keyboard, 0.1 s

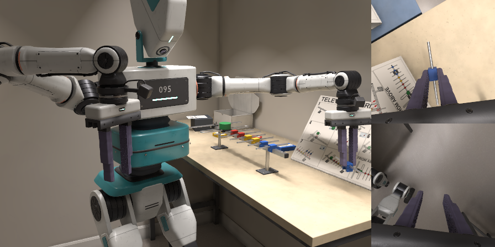R -162 272 739, 0 100 0, -54 0 -84, 46. L 514 350 1016, 3 99 -12, -100 2 -8, 19. Base. Camera 452, 0 21 98, 100 1 0

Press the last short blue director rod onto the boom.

L> a18 r7 w12 e7 x19
